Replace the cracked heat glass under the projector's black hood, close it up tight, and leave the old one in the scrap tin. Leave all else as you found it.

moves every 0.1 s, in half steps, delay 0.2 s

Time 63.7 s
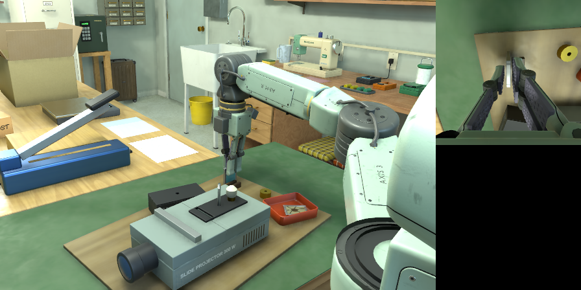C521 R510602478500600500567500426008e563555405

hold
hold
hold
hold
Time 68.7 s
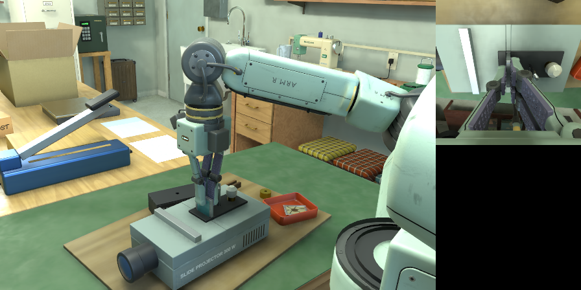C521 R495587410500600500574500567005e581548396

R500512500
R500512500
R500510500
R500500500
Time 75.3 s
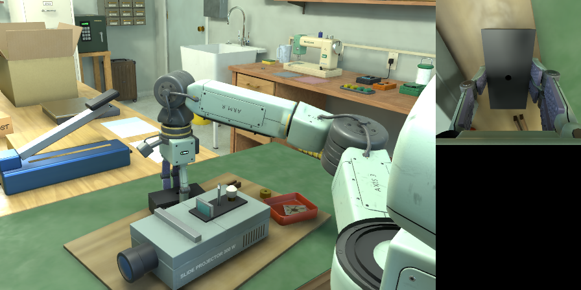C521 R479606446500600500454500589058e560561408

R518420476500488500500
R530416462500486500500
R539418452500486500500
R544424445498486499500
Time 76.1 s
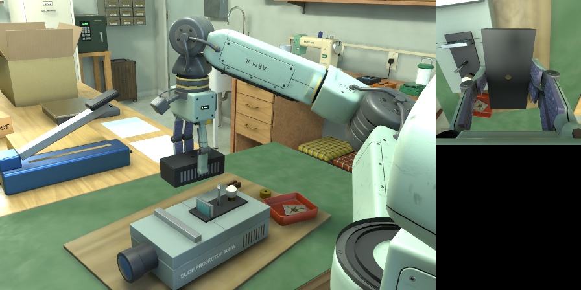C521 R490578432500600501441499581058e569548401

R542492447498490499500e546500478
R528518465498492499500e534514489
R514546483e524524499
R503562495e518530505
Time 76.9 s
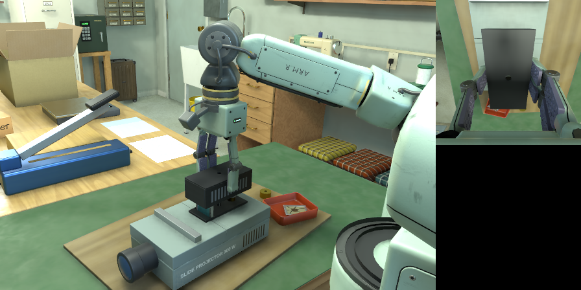C521 R502580417500600500433500574058e585548394

hold
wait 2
R500502500
R500504500
R500506500
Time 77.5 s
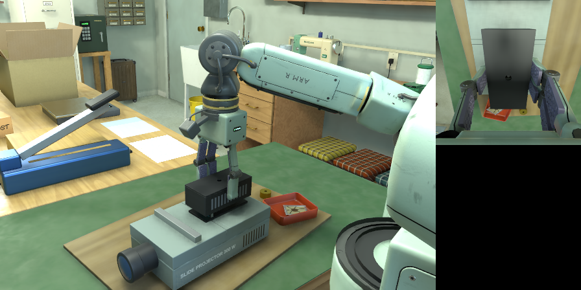C521 R502584417500600500433500574058e585549394

R502508501
R502510501
R500510500
R500510500
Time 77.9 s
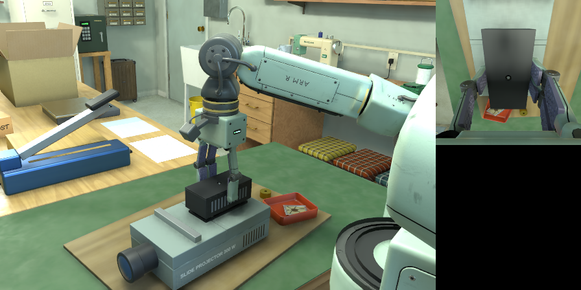C521 R502586417500600500433500574058e586550394

R500510500
R501510498
R501510498
R500506500
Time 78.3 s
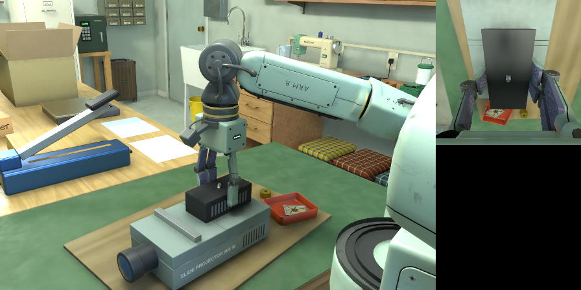C521 R502588417500600500433500574058e586551395

R500498500
hold
hold
R500500500
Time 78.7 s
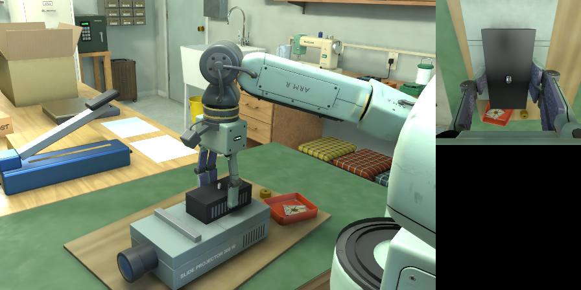C521 R502588417500600500433500574058e586551395

hold
hold
R500500500500500500518
hold
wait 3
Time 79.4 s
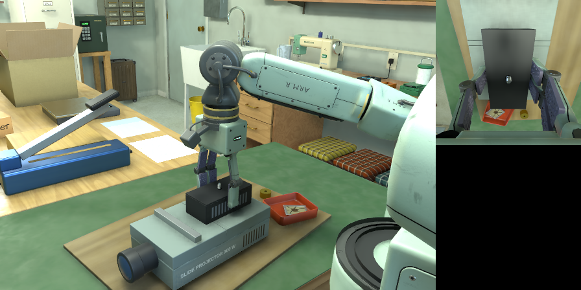C521 R502588417500600500433500574060e586551395

hold
R498484499
R500448500
R504432508500496500468
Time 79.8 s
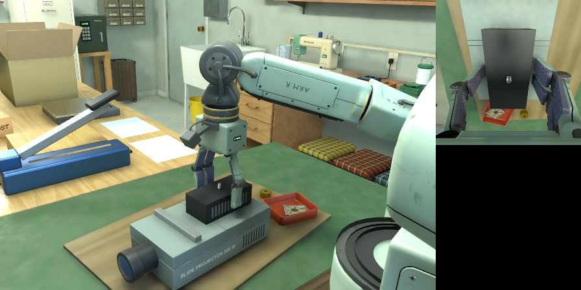C521 R502588417500600500433500574076e586551395

R513450520500488500500
R525478538498478499500e503494495
R536498557498470499500e512492489
R543508566500466500500e515502491
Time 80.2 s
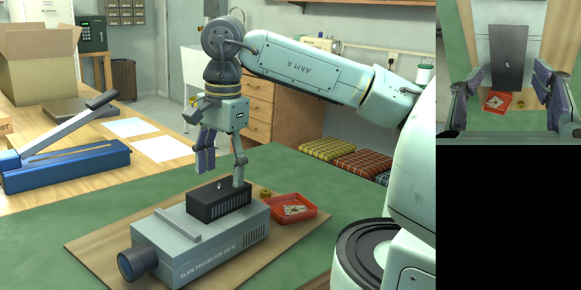C521 R503577419500600500430500571073e585547394

R544516567502466501500e517504492
R546526571500464500500e514504493
R544528567500464500500e510512499
R543532566502464501500
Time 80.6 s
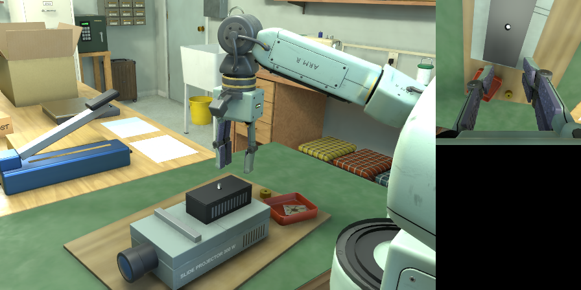C521 R512579432500600500415500553044e587547392

R542536564503466499500e508516503
R542544564503464499500e506506499
R538544559503464499500e502514504
R536550557500464500500e501530510
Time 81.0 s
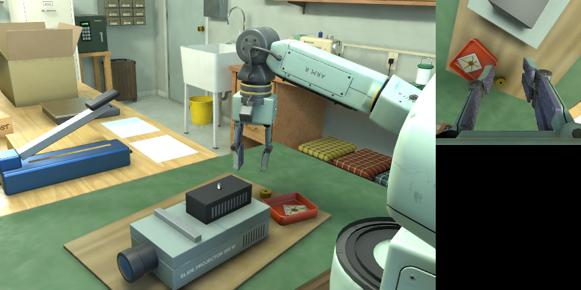C521 R521586446500600499404500529044e589551393

R531554551500466500500
R527554542503470499500
R517540528503478499500
R512526515500486500500
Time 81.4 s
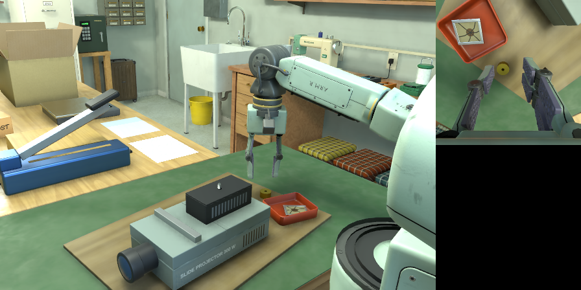C521 R529596458500600499400500504044e589556394

hold
hold
hold
hold
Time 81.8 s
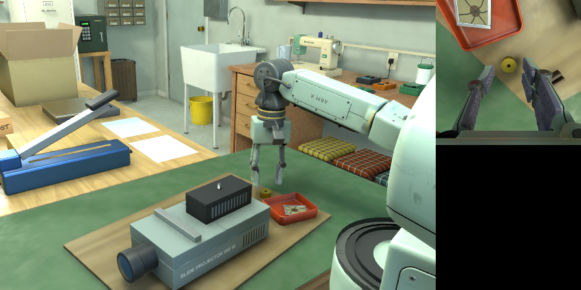C521 R532602462500600499400500492044e590560395

R499524502
R500544500
R500544500
R500528500
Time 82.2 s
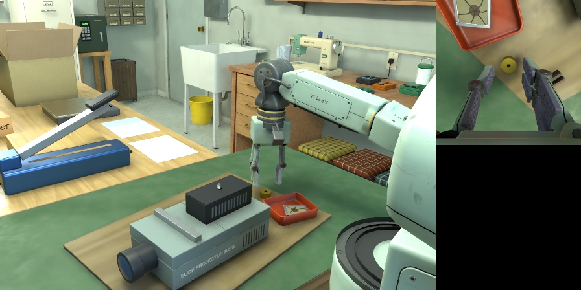C521 R532604462500600500400500492044e590560395

R500514500
hold
hold
R498500499500500500473
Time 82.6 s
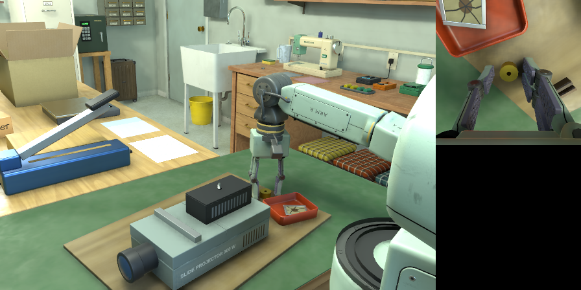C521 R532611462500600499400500492044e591564395

hold
hold
hold
hold
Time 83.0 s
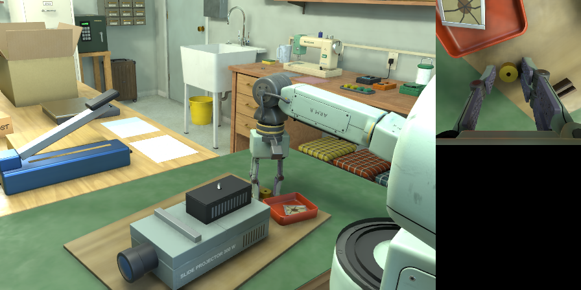C521 R532611462500600499400500493036e591564395

hold
hold
hold
hold
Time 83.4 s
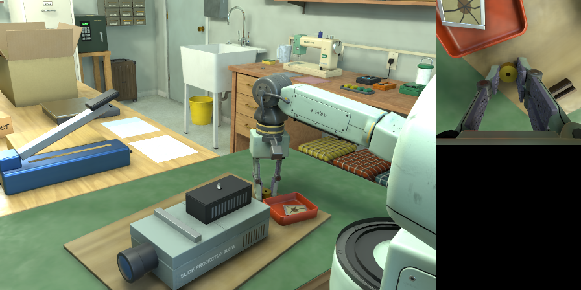C521 R532611462500600499400500493025e591564395

hold
R500488500
R500472500500498500500
R496450492502488501500
R488434482500476500500
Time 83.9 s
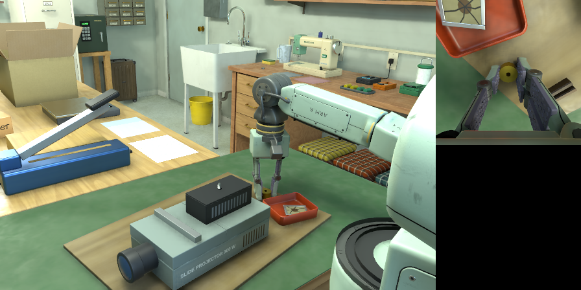C521 R532610462500600499400500493025e591563395

R478426464500468500500
R466424449500464500500
R460430438500462500500
R456436433498460499500
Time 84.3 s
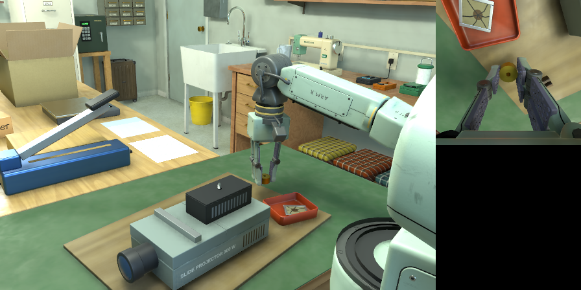C521 R529597458500600500403500478025e590557394

R454444429498460499500
R450448424498460499500
R448454423500462500500
R448460423499462502500
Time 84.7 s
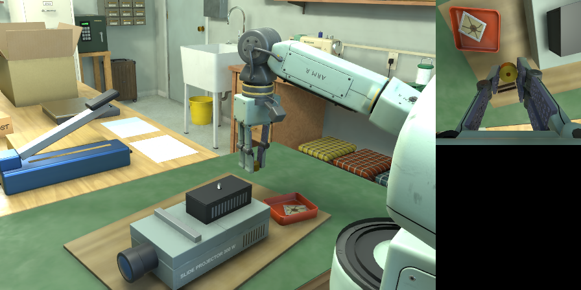C521 R520583444500600500413500451025e589551393

R446468419497460501500
R447480420498462499500
R457502434498468499500e486496507
R470518454499476502500
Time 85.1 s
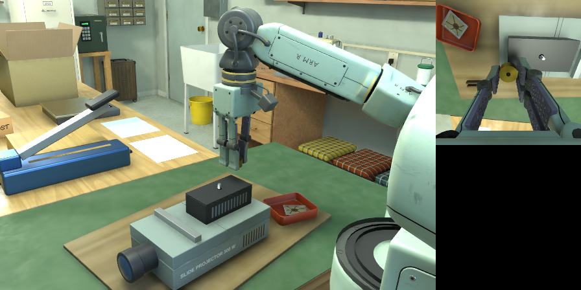C521 R509575427500600501431500428025e586547393

R484522477499486502500
R494518494
hold
hold
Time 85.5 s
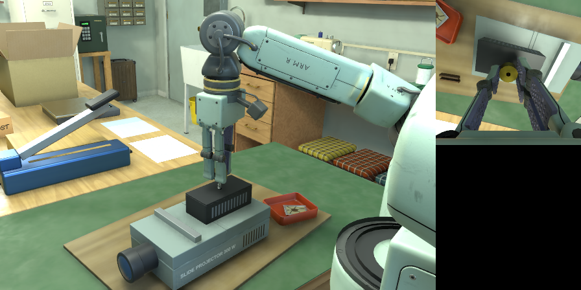C521 R502576417500600501444501417025e584548395

R500500500
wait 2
R500502500
R500504500
R500506500
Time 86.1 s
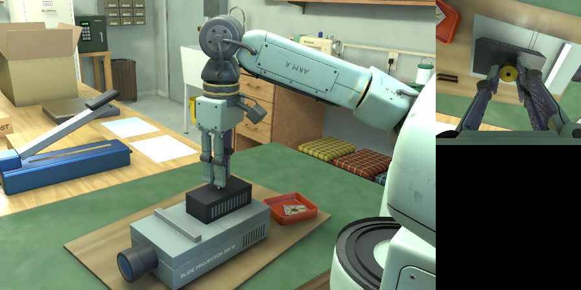C521 R502578417500600500445500417025e584549395

R500508500
R500510500
R500510500
R500510500
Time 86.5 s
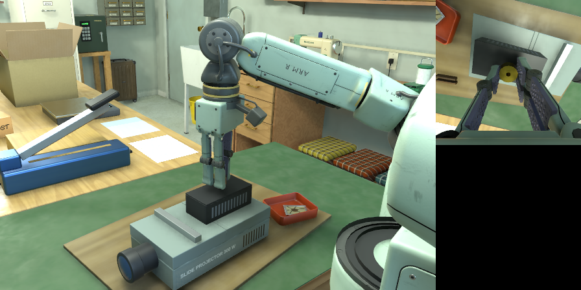C521 R502579417500600500445500417025e584549395

R500508500
R500506500
hold
R500500500
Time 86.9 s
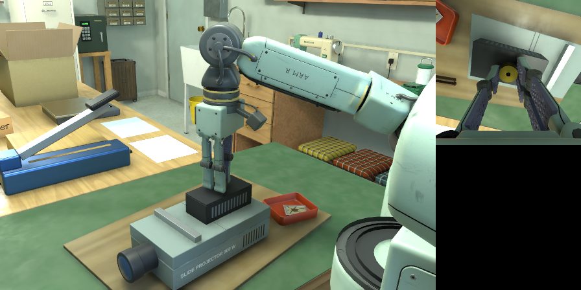C521 R502581417500600500445500417025e584550395

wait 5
R500500500500544500500
R500502500500590500500
R500502500500610500500e508454474
R500502500500608500500e504470483
R500502500500608500500e503486492
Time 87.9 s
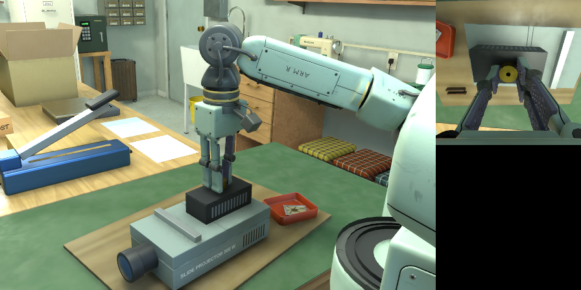C521 R502581417500600500421500438025e585547394

R500502500500610500500e502502501
R500502500500612500500e500500500
R500502500500610500500e500502500
R500502500500610500500e502496497
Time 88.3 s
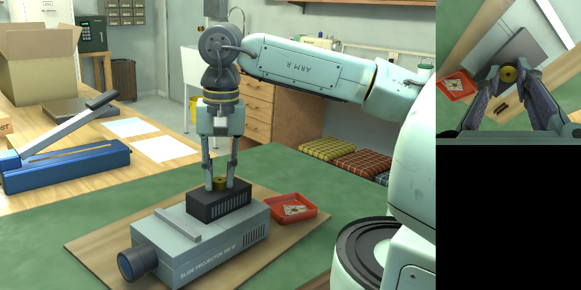C521 R502581417500600500401500513025e586543391

R500502500500610500500e501500498
R500502500500612500500e502504501
R501502498500610500500e500500500
R501502498500612500500e501506503
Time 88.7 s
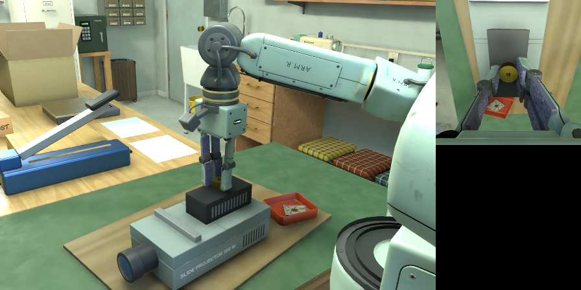C521 R502581417500600500440500580025e586542391

R501502498500610500500e502504501
R501502498500608500500e499502502
R501502498500612500500e500498500
R501502498500608500500e501498498
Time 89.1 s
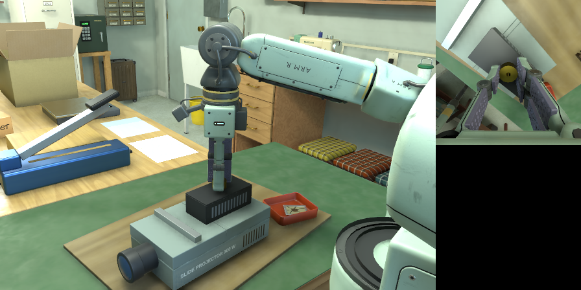C521 R502581417500600500516500599025e586543391

R501502498500610500500e500500500
R501502498500608500500e498498499
R500502500500610500500e499504502
R498502499500610500500e499502502
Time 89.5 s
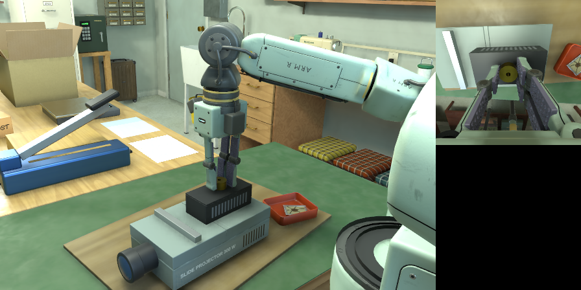C521 R502581417500600500582500557025e586542391

R498502499500612500500e498504503
R498502499500610500500e500500500
R498502499500610500500e500500500
R498502499500608500500e499502502
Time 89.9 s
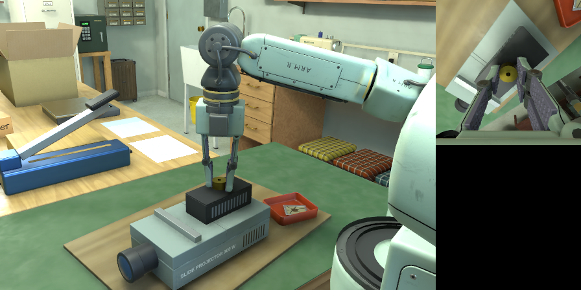C521 R502581417500600500598500480025e586543391

R498502499500608500500e501496498
R498502499500612500500e501498498
R498502499500604500500e499496497
R499502502500566500500
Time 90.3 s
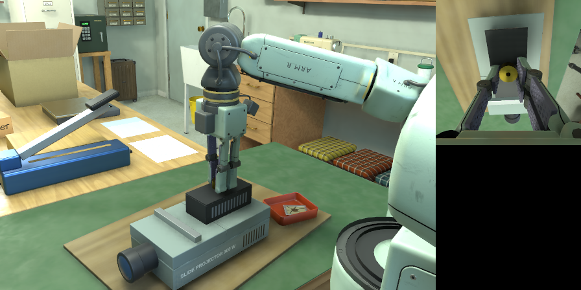C521 R502581417500600500554500416025e586542391

hold
R499502502500504500500
hold
R500500500
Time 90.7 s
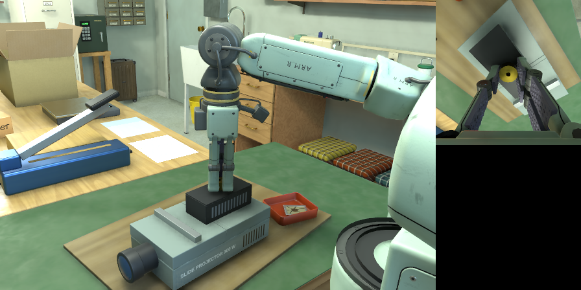C521 R502581417500600500507500400025e586541390

hold
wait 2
R499502502500492500510
R499502502500478500500
R499502502500442500500
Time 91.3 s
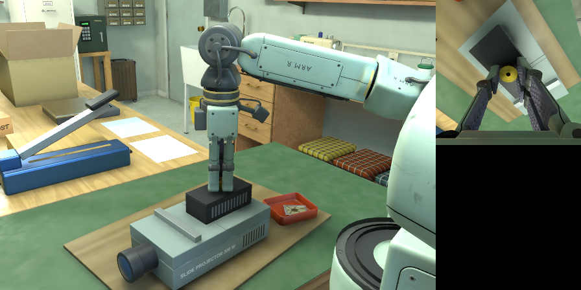C521 R502581417500600500507500400025e586541390

R500502500500408500500
R498500499500392500500e496530517
R498500499500388500500e495518511
R500500500500390500500e498504503
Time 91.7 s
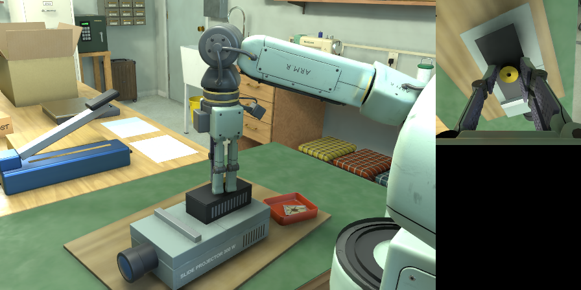C521 R502581417500600500544500410035e585546393

R500500500500390500500e499504502
R500500500500390500500e499496497
R500500500500386500500e500500500
R501498498500386500500e501496498
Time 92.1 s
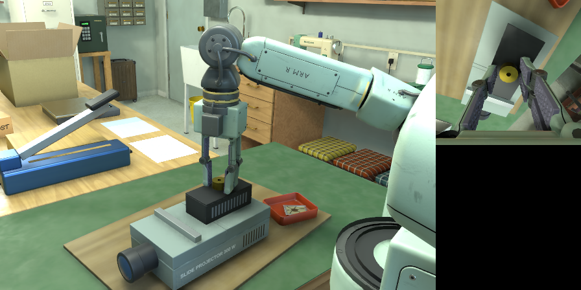C521 R502581417500600500595500470035e585548394

R501500498500390500500e499502502
R500500500500390500500e500500500
R500500500500386500500e501496498
R500500500500390500500e500500500
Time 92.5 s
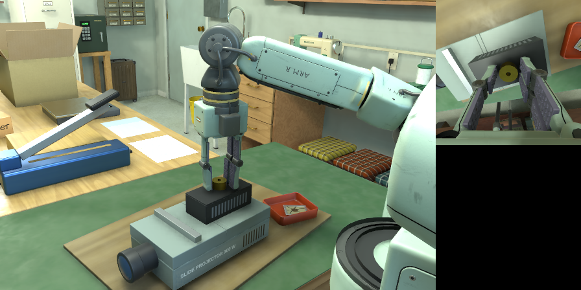C521 R502581417500600500587500549035e585548394

R500500500500388500500e502496497
R500500500500386500500e499504502
R500498500500388500500e500500500
R500500500500388500500e499502502
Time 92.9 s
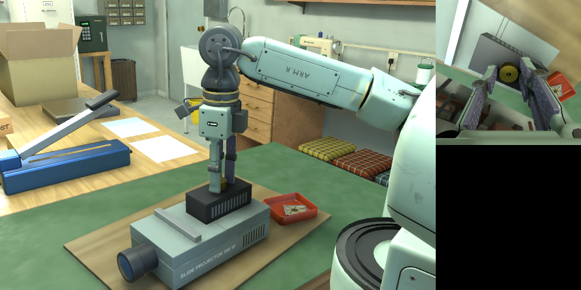C521 R502581417500600500534500594035e585547394

R502500501500388500500e501498498
R500500500500388500500e502496497
R500500500500390500500e500500500
R500500500500388500500e499502502
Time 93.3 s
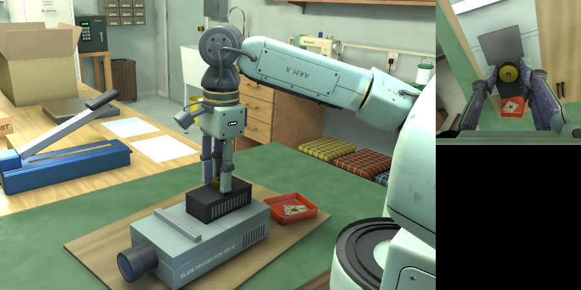C521 R502581417500600500445500583035e585548394

R500500500500386500500e498506503
R500500500500388500500e501496498
R500500500500388500500e501496498
R502500501500390500500e498496499
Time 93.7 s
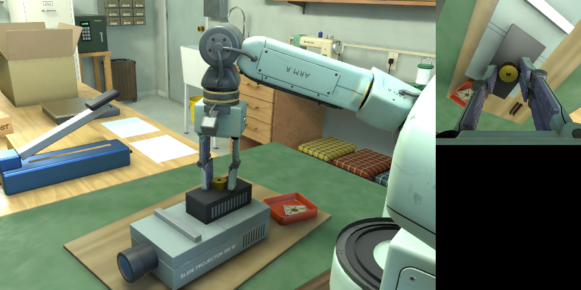C521 R502581417500600500402500518035e585548394

R500500500500396500484
R500500500500428500500e494514508
R500500500500474500500
R500500500500538500500
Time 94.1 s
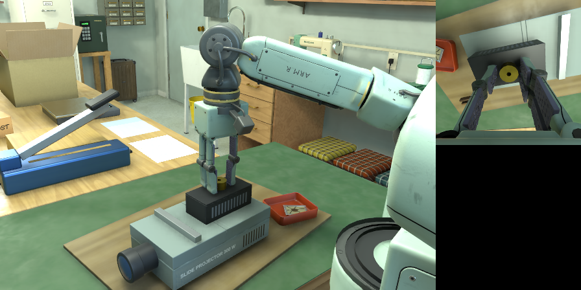C521 R502581417500600500419500442035e585549394

R500500500500588500500
R501500498498610499500
R501500498500614500500e502476487
R501500498500616500490e501484491
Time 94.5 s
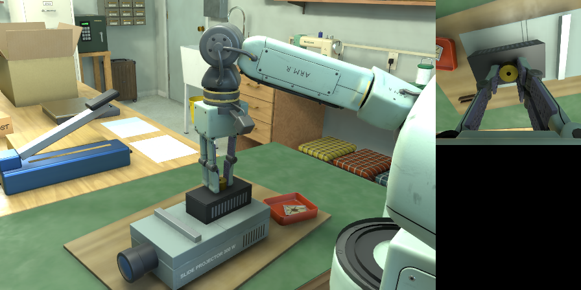C521 R502581417500600500415500448026e585546393

R501500498500614500500e498496499
R498500499500616500500e499502502
R498500499500616500500e498498499
R498500499500616500500e499502502
